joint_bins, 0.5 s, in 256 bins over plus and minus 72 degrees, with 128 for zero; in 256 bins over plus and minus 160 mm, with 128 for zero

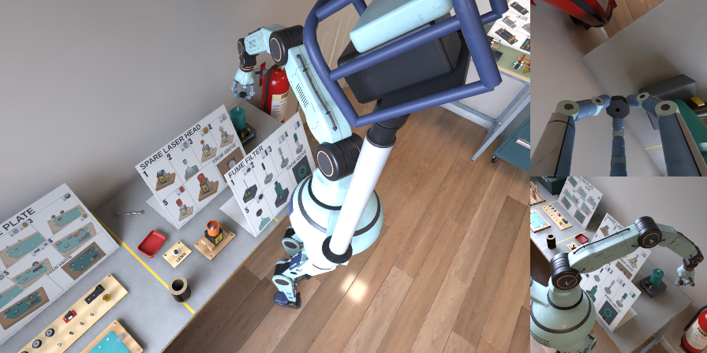R joints 46 55 70 7 47 -148, 462 -464 146, 10 -4 -99, -14 99 -6, 26, tips 0 -21 146, 18 10 146, -18 10 146. Torso joints 318. Base. Camera 72 664 1121, 13 -58 -80, -95 -29 6

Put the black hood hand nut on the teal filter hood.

122 101 156 127 127 134 21 128 128 128 128 129 129 128 128 128 128 128 128 128
